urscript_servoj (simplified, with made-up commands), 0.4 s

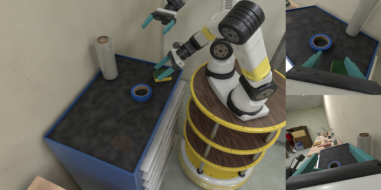R joints 42 -5 -9 135 76 84 44, 450 -237 266, 71 69 -13, 70 -72 1, 110. L joints -1 28 63 140 79 -64 128, 462 -117 76, 75 -8 -65, -11 -99 0, 79. Camera 713 698 819, -13 -67 -73, -97 24 -5
right: servoj([0.7322, -0.0959, -0.1622, 2.3506, 1.3295, 1.4693, 0.7601])
right: rq_move(0)
left: servoj([-0.0130, 0.4950, 1.1067, 2.4389, 1.3807, -1.1225, 2.2401])
left: rq_move(72)

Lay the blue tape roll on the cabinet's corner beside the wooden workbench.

right: servoj([0.7321, -0.0965, -0.1620, 2.3512, 1.3301, 1.4683, 0.7600])
left: servoj([0.3024, 0.4311, 1.0839, 2.4372, 1.2075, -0.8776, 2.1132])
left: rq_move(144)
